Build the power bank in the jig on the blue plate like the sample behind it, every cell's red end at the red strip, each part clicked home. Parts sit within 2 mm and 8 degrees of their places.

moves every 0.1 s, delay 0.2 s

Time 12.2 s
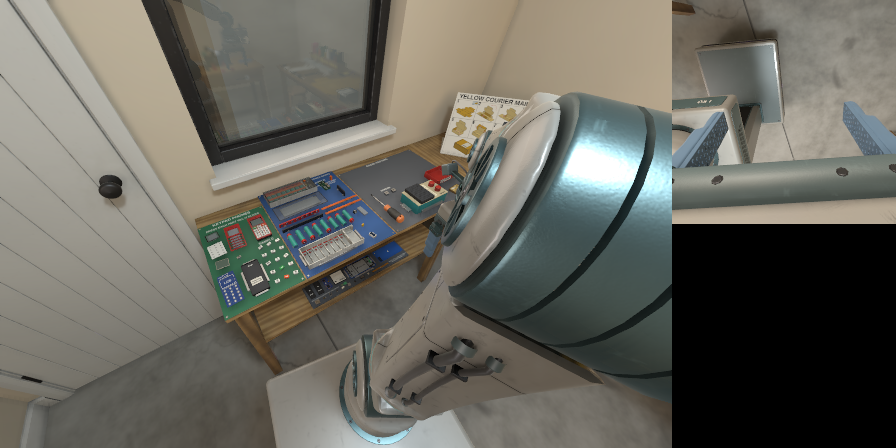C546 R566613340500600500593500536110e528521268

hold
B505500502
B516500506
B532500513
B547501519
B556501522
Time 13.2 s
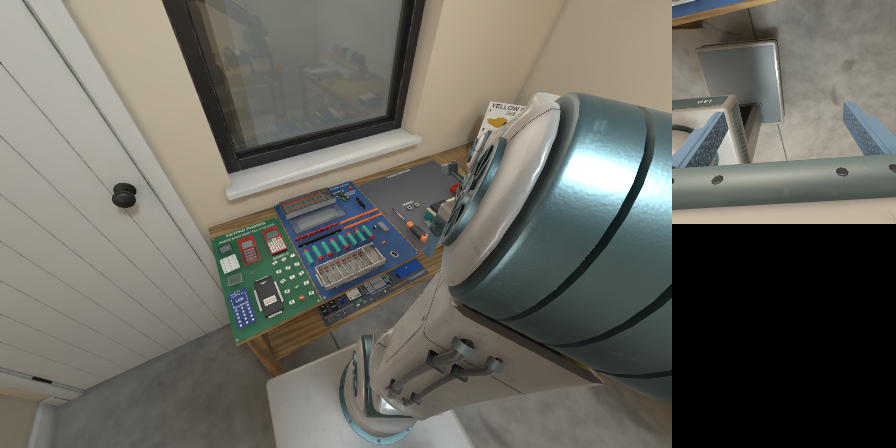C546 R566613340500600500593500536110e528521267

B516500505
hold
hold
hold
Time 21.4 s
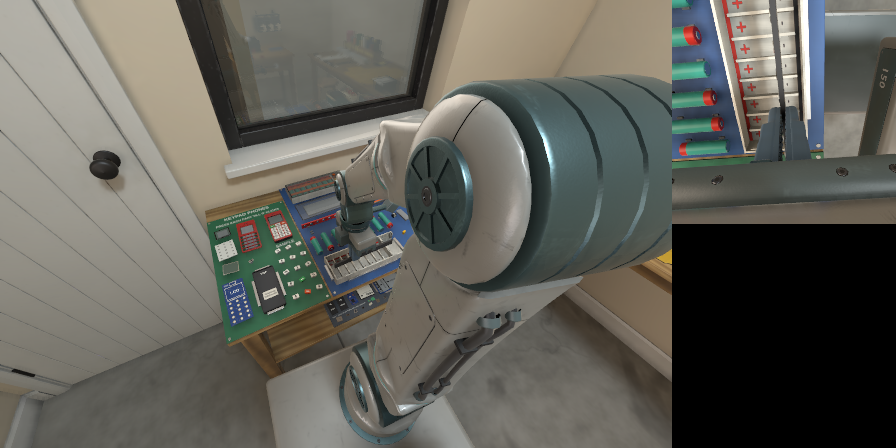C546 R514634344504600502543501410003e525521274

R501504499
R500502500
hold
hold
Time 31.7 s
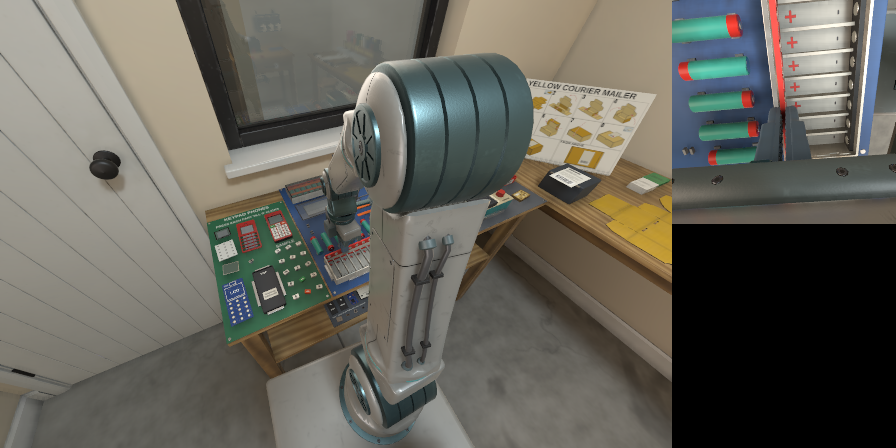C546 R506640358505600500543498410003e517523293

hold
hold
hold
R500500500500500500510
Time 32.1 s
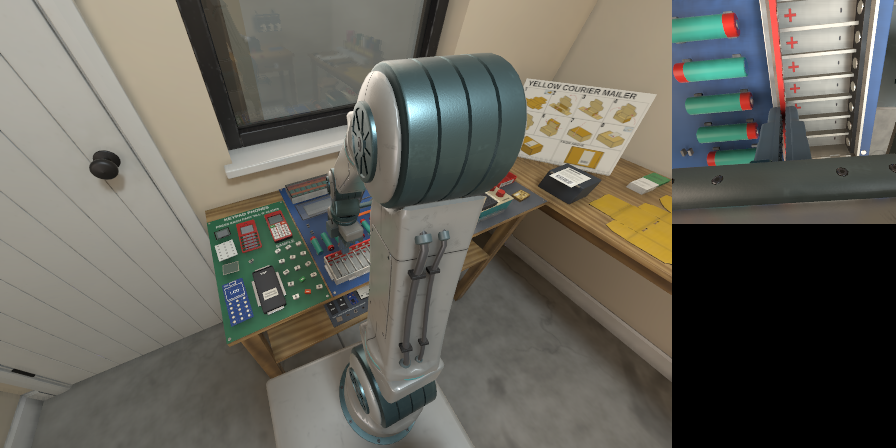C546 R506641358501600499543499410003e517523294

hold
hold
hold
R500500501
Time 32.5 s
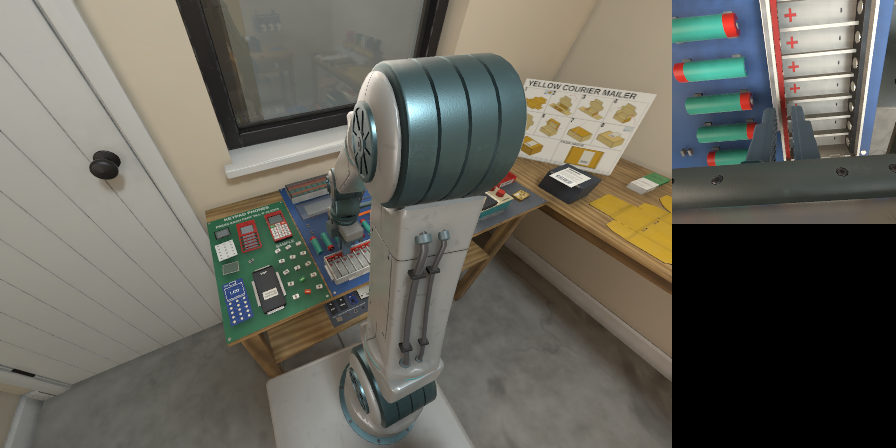C546 R506641358501600499543499410013e518523294

R503499505
R508498510501500501500
R514500512
R517502510
R511504506
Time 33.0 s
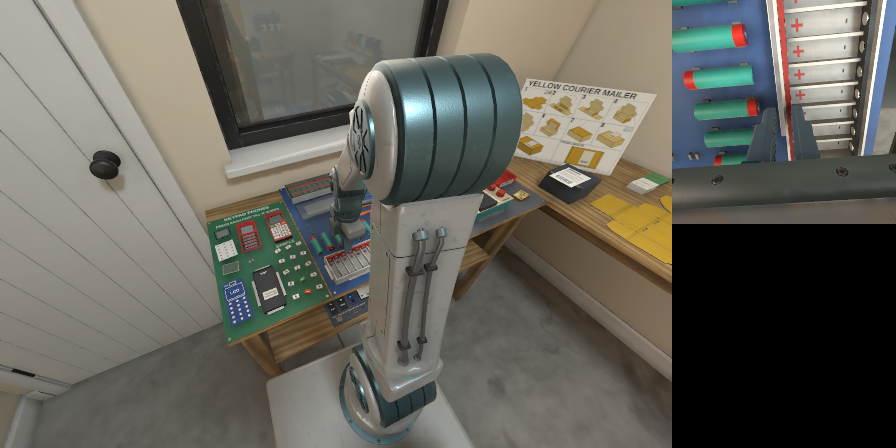C546 R510641361500600500543500410013e518523295

R505505502
R500506500
R500506500
R500505500
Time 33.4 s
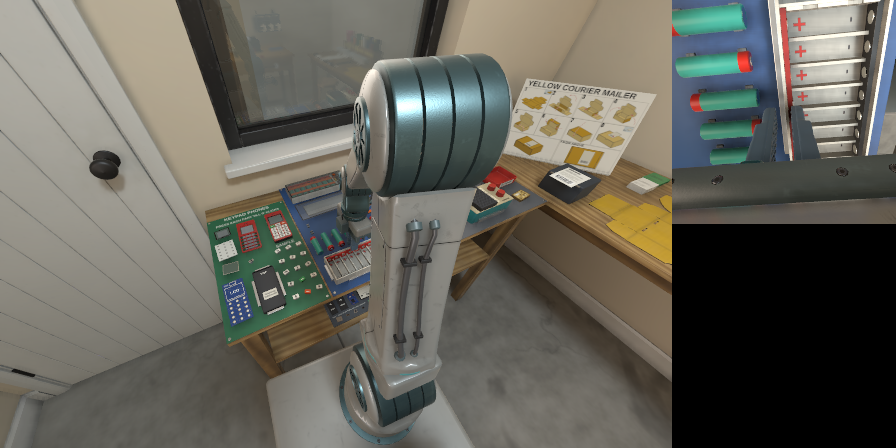C546 R513643362500600500543500410013e518524298

R500505500
hold
R500505500
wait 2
R500502500
R500498500
R500493500
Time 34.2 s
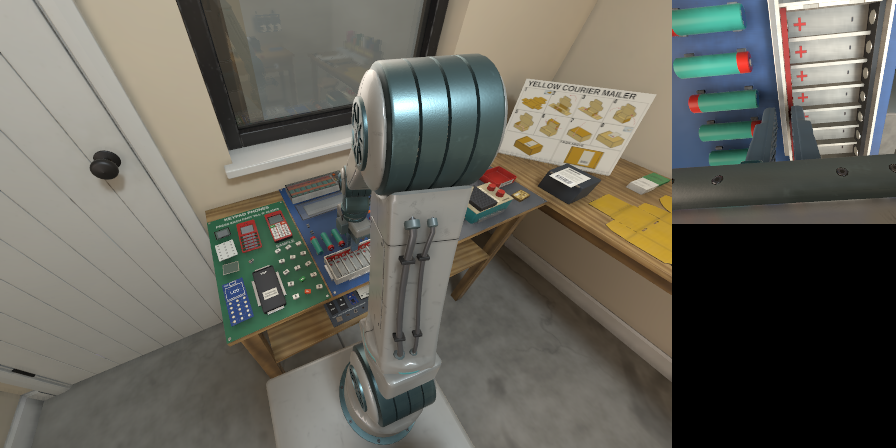C546 R512643363500600500543500410013e517524298

R498487500
R486481502
R472478503500500500540
R461484504500500500540
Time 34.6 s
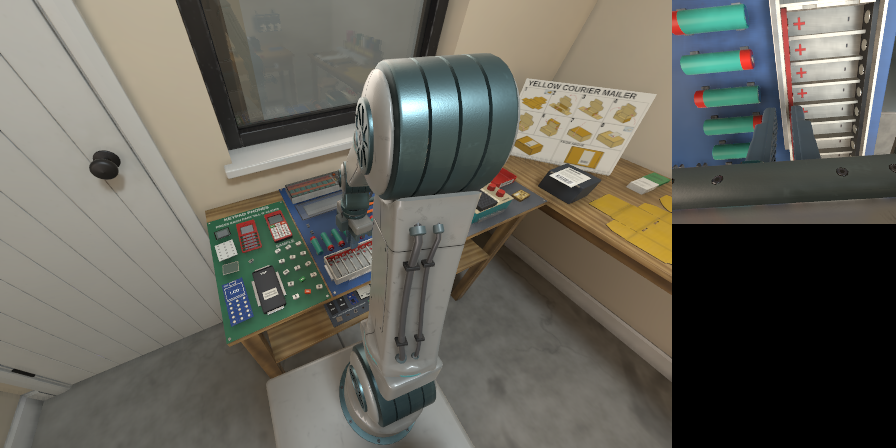C546 R509637363500600500543500410013e518523295

R456493505500500500540
R456502506500500500523
R461507505
R474509502
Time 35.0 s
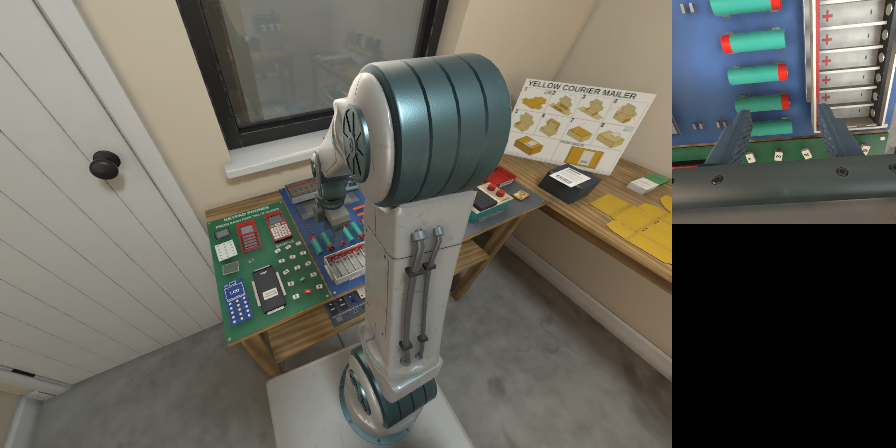C546 R493634365501600500543500410077e514523296

R487509501
R496507500
hold
hold
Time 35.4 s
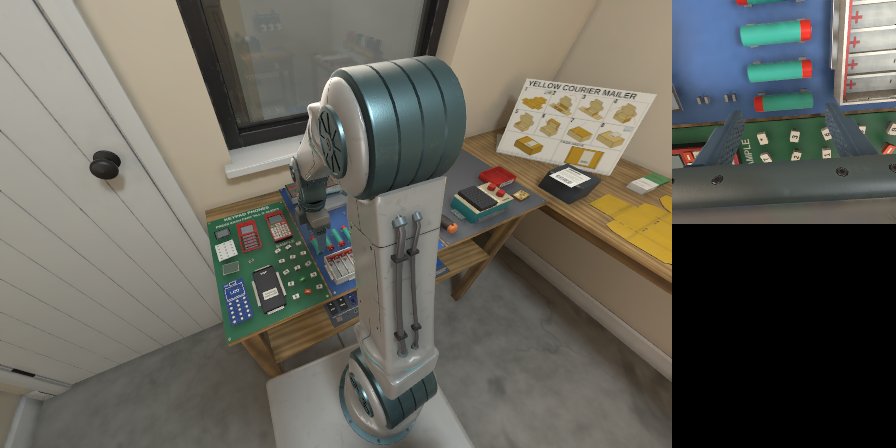C546 R486638365500600500543500410077e511525300

hold
hold
R501506501
R502511501
R501514501
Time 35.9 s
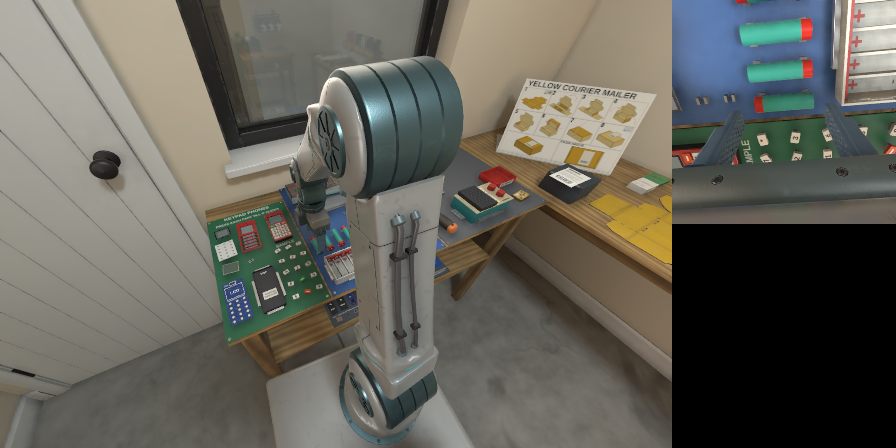C546 R486638365500600500543500410077e511525300

R500511500
R500508500
R500505500
R500503500
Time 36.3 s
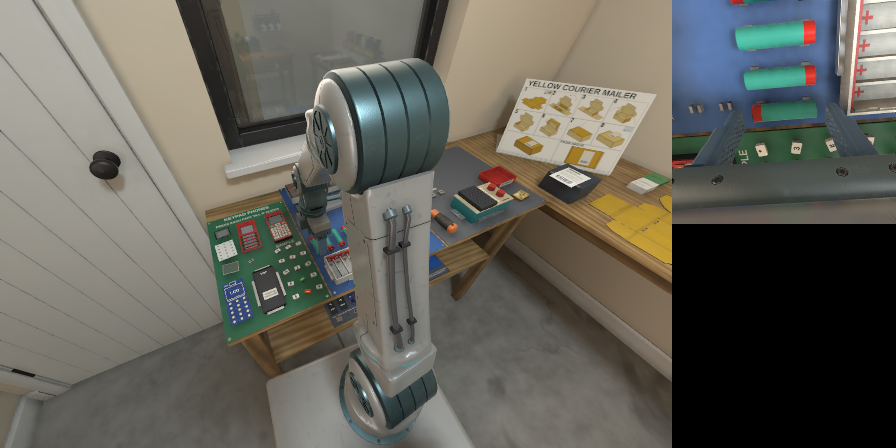C546 R486643366500600500543500410077e509526303

hold
hold
R500500500500500500477
hold
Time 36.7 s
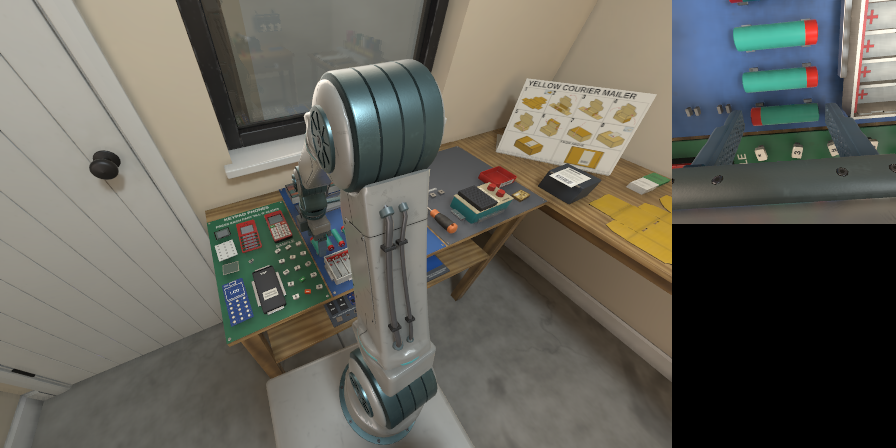C546 R486644366500600500543500410077e509526304

hold
hold
R500499500
R500496500
R501491499
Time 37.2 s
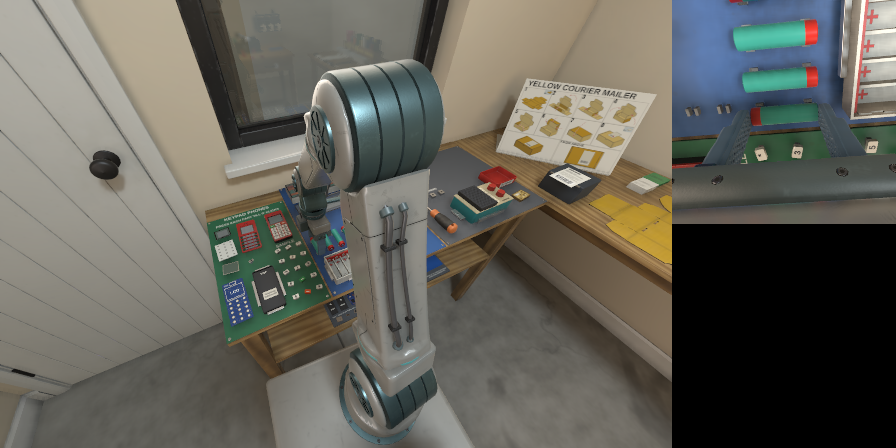C546 R486644366500600500543500410064e509526304

R504482495
R508474488
R516474475
R523482463
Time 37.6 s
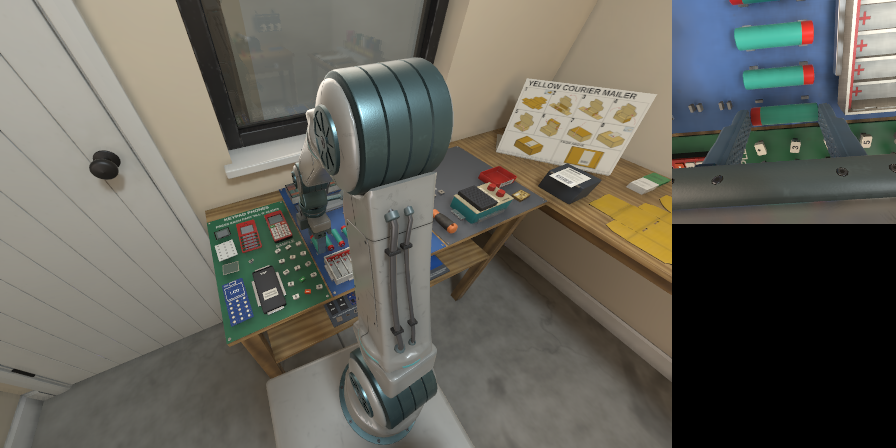C546 R487639364500600500543500410064e512524298

R526493459
R524503462
R516509474
R509511486
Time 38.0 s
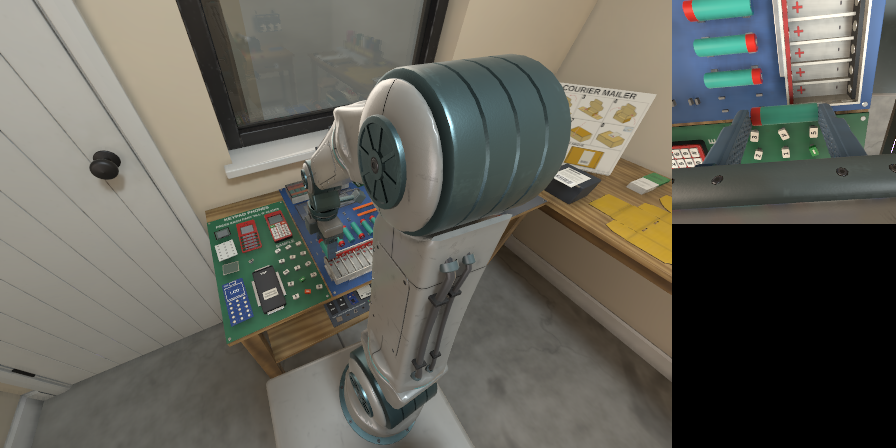C546 R496633350500600501543501410064e521521282

R503508496
hold
hold
hold
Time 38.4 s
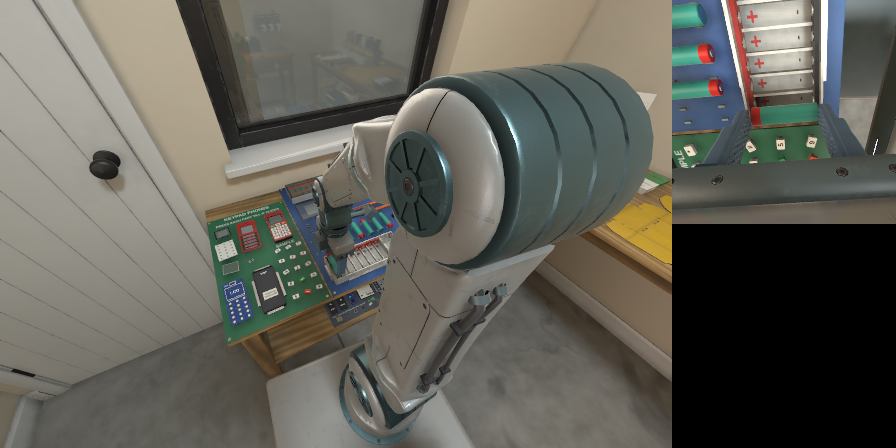C546 R500636344500600500543500410064e522521280

R501503500
R501507501
R501509501500501500500
R500508500
R500506500
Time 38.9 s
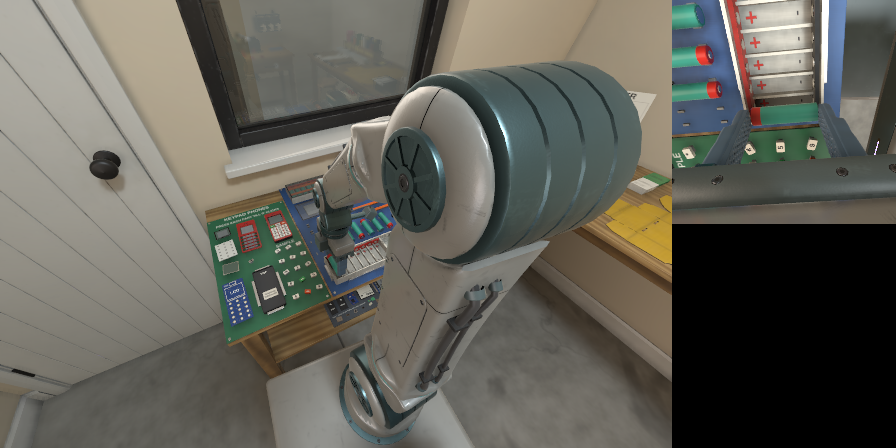C546 R500638345500600500543500410064e521521282

R500505500500500500510
R500502500500500500507
hold
hold
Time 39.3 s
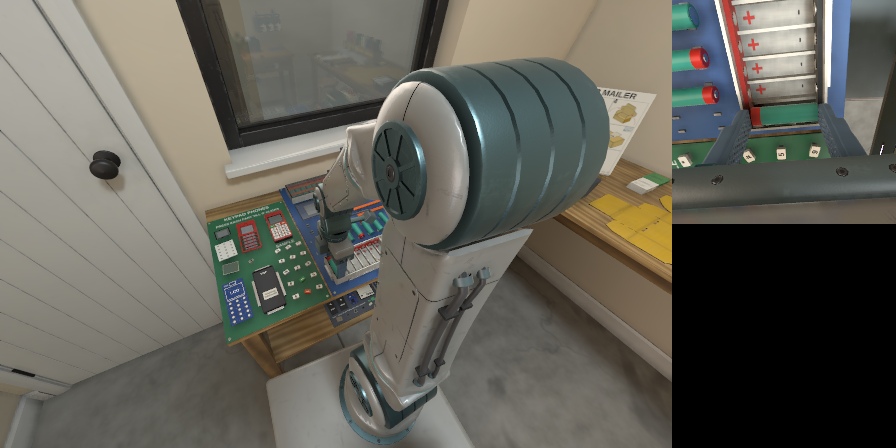C546 R500641345500600500542500409072e520521284

R500500500500500500473
hold
hold
hold
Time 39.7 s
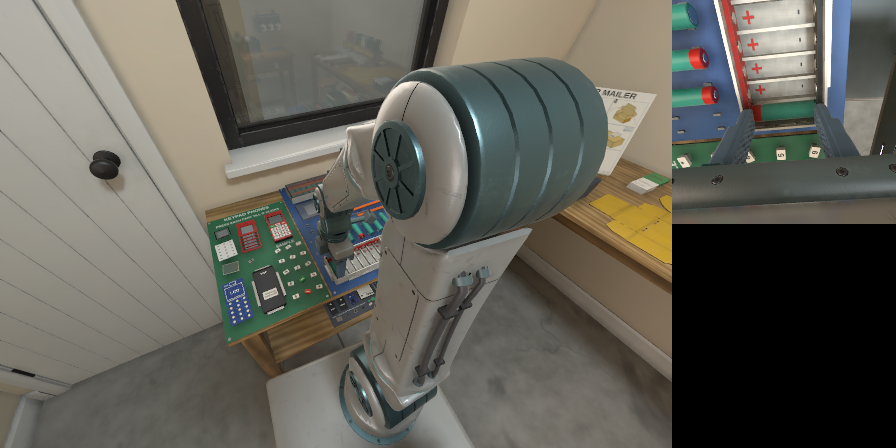C546 R500641345500600500542500409044e520521284

hold
R501502501500499500500
R502504501
R502506501
R501506500
R500506500
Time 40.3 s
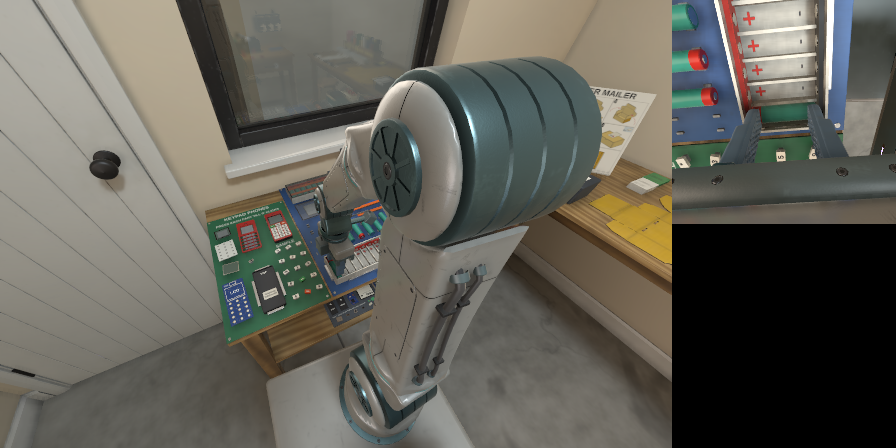C546 R501642345500600500543500410044e520521285

R500507500
hold
hold
R500499500
R500490501
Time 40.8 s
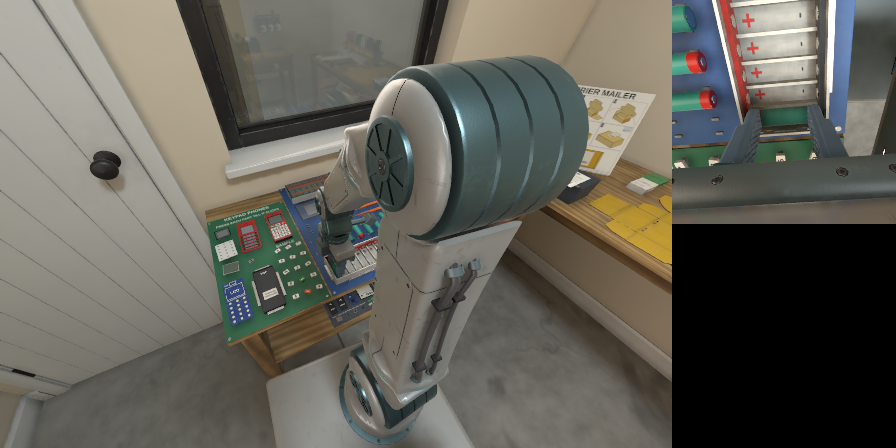C546 R501642345500600500543500410044e520521286

R498481508
R495477518500500500532
R492482532
R489490543
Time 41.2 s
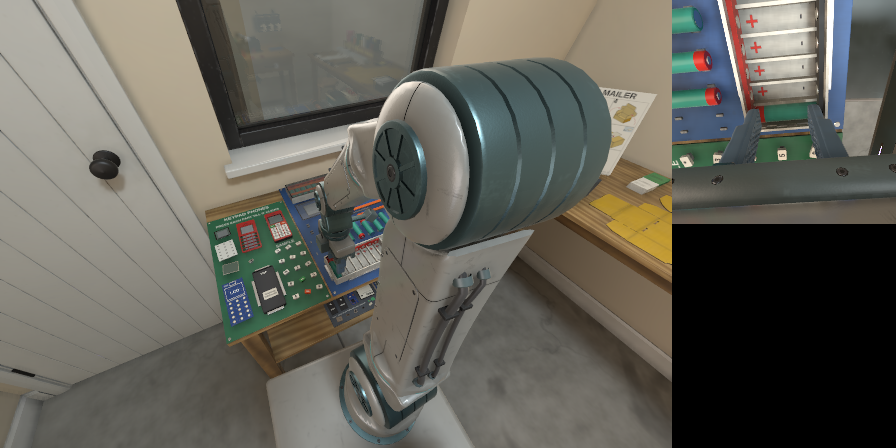C546 R500637347500600500543500410046e521521284

R488499546
R489505542
R493509528
R496510514
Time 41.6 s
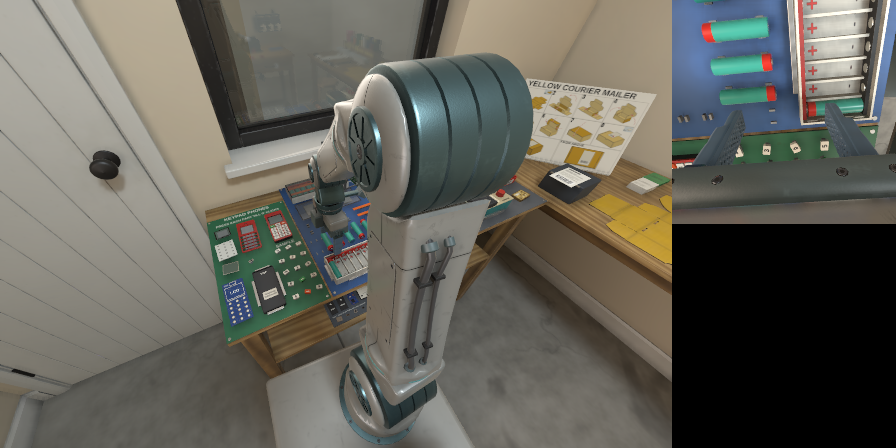C546 R496634364500600500543499410076e514524297

R499507504
hold
hold
hold
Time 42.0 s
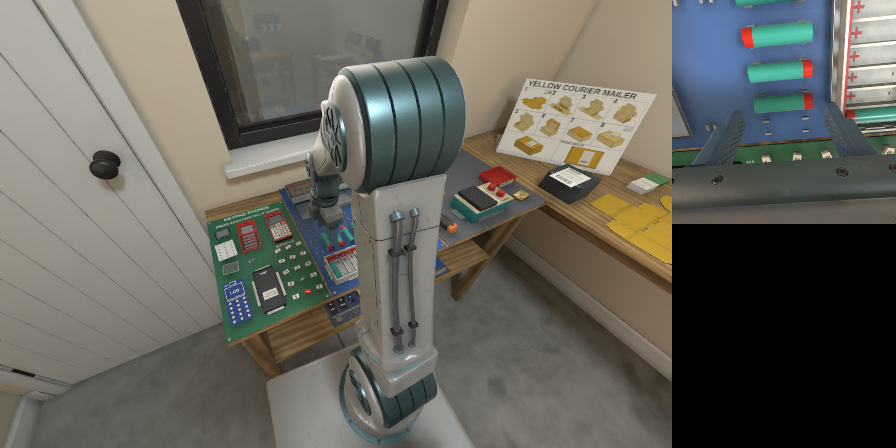C546 R494638370500600500543500410076e512525302

R500506500
R500512500500499500500
R500514500
R500512499
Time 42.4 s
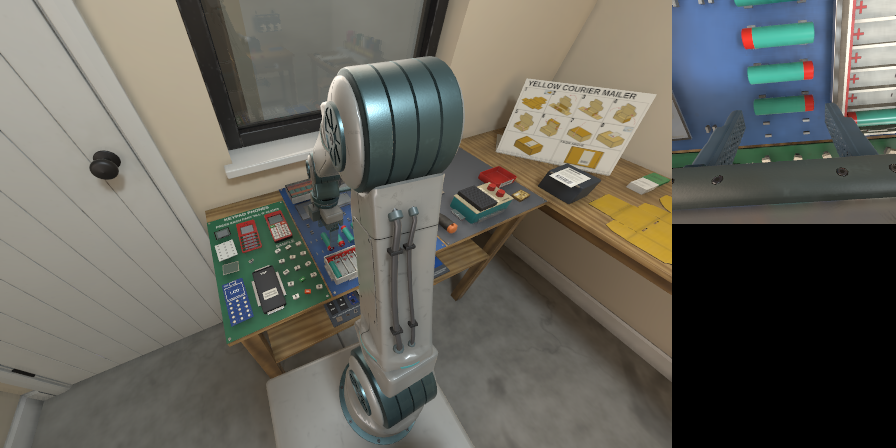C546 R494640370500600500543500410076e512526303

R500509499
R500506500
hold
R500501500500500500477
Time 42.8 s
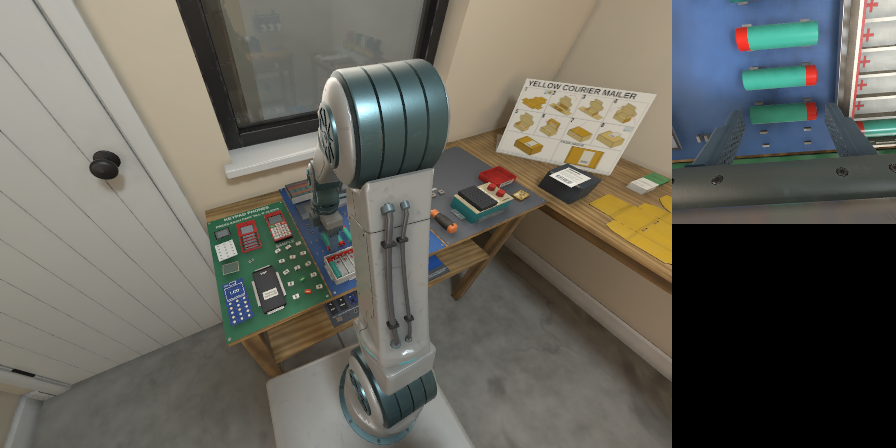C546 R494644369500600500544500410076e511526305

hold
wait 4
R500499500
R500496500
R500492500500499500500
